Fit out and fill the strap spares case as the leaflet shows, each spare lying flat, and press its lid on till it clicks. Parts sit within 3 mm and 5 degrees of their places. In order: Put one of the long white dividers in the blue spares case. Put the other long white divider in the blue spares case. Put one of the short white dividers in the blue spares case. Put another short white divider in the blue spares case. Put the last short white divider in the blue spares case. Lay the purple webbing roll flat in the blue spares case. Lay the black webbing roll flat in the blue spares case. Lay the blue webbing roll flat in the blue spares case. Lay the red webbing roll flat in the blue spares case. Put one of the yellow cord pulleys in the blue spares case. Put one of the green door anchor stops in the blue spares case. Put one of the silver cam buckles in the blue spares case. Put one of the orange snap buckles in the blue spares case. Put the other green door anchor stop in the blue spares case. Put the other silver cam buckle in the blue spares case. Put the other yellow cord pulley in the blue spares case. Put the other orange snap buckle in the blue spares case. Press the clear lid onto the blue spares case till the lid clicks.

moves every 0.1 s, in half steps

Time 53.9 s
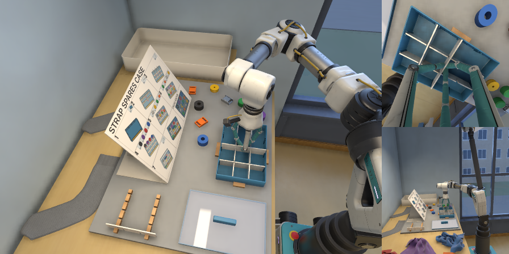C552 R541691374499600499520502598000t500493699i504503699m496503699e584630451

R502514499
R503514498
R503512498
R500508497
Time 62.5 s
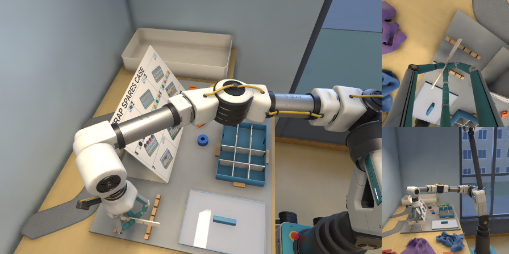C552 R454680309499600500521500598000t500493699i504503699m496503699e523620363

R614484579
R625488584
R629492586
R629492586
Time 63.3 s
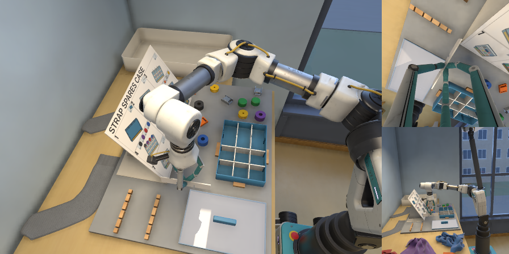C552 R492678337499600500521501598000t500493699i504503699m496503699e536622410

R618498595e579506613
R617498597
R614500600
R613500602
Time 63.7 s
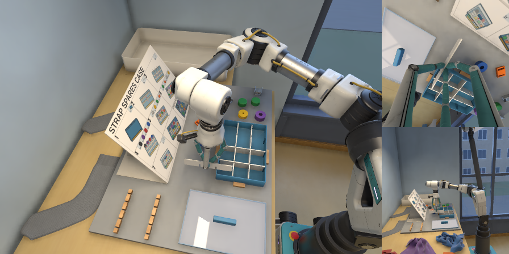C552 R510678353499600500521501598000t500493699i504503699m496503699e550622428

R611502603
R610504604
R608504605
R606504606
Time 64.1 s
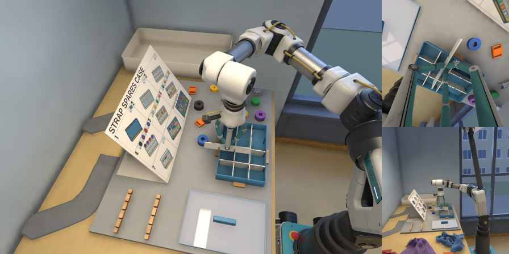C552 R528679370499600499521501598000t500493699i504503699m496503699e569625443

R604504603e651516572
R598506598e652512560
R581510577
R559512556
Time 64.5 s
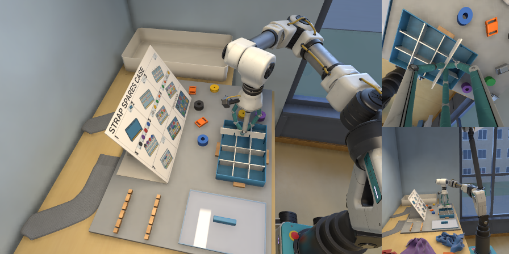C552 R542680385499600500521501598000t500493699i504503699m496503699e592627454

R535510532
hold
hold
hold
hold
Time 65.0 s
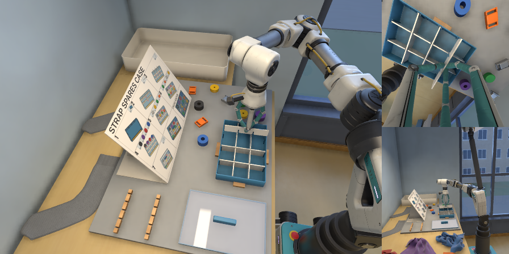C552 R545681388500600500521500598000t500493699i504503699m496503699e599628455

hold
hold
Ri481486490
R499498496
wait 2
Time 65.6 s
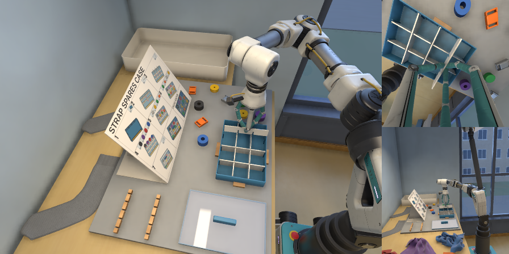C552 R545681388500600500521500598000t500493699i504503699m496503699e598628455

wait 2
R502500499
R500504500503502500500
R501508502504502502500
R502510499
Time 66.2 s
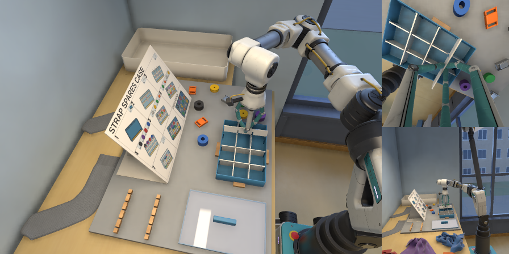C552 R545682388499600501522499598000t500493699i504503699m496503699e598629455

R502512499
R502512499
R502514499m520488490
R500514497
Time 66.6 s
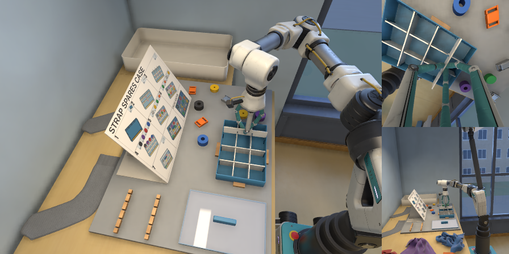C552 R545685389499600502522499598000t500493699i504503699m496503699e599629455

R502514496t500515494m519488491
R500512497
R502512499
R502512499
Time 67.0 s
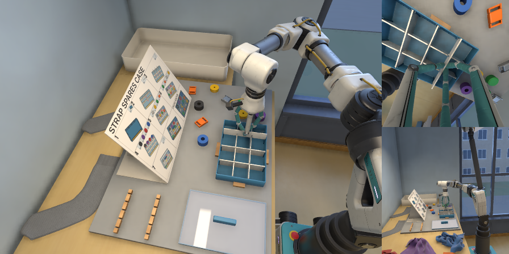C552 R545687388499600501522499598000t500492699i504503699m496503699e599630456

R502514499
R502514496
R502514496
R502514496
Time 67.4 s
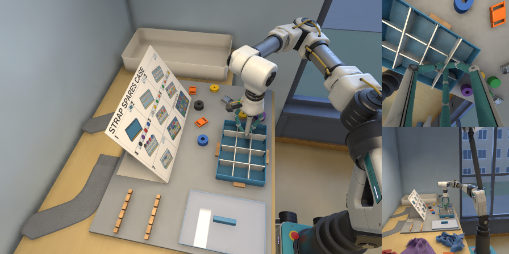C552 R545690388499600501522499598000t500492699i504503699m496503699e600631456

R502512499
R502512499
R502512499
R502514496
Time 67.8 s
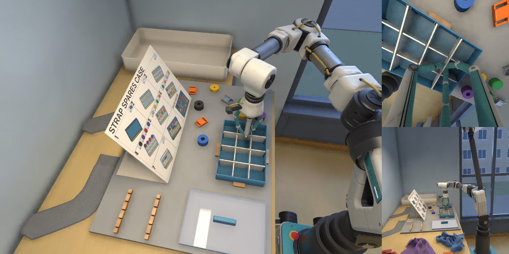C552 R545692389499600502522499598000t500492699i504503699m496503699e600632456

R502512496
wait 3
R502498499
hold
hold
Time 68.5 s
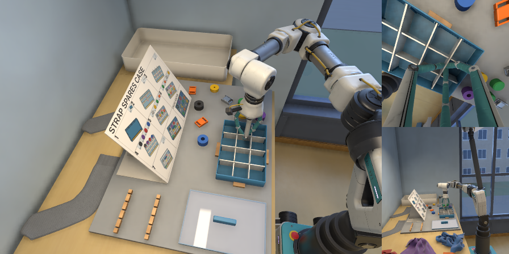C552 R545693388499600501522499598000t500492699i504503699m496503699e600632456

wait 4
Ri481486490m518488491
Rt500511496i488490494m512492494
Rt500503499i497497498m503498498
Rt500499500i502500500m498500500
Rt500499500i503501500m497501500
Rt500499500i503501500m497501500
Rt500498500i503501500m497501500
Rt500495500i506503500m494503500
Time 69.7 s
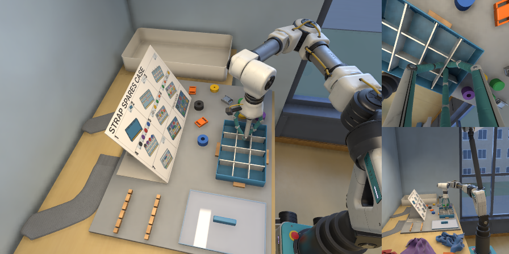C552 R545693389499600501522499598008t500489699i509505699m492505699e600632456

Rt500494500
Rt500497500m496502501
Rm496501501
R500492497m496501502
R500476497
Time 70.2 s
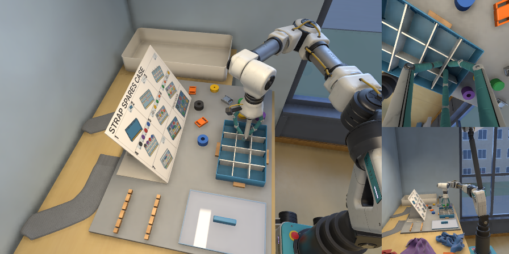C552 R545693389499600502522499598015t500485699i512507699m489507699e600632456

R500458497m496501502
R502446496
R500446497m501500499
R500460497
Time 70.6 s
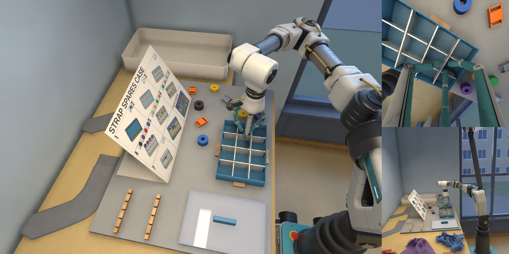C552 R545686388499600501522499598018t500485699i513507699m486508700e599630456

hold
hold
hold
hold
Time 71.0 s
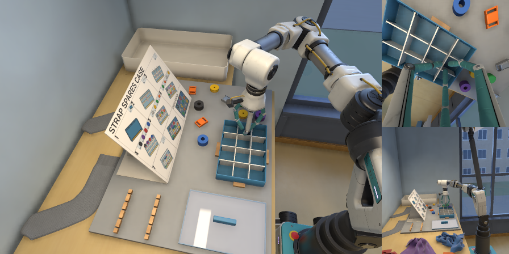C552 R545684388499600501522499598017t500485699i513507699m487507699e599630455

hold
hold
B500496500
B500486500
B500478500
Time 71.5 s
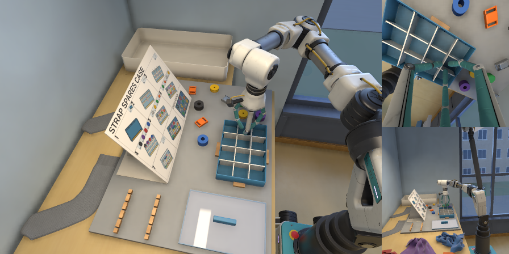C552 R545684389499600502522498598017t500485699i513507699m487507699e599630458

B500479500
hold
hold
hold
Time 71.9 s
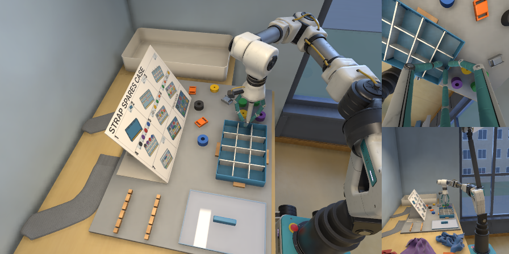C552 R547684398499600501522500597017t500485699i513507699m487507699e600630463

hold
hold
hold
hold
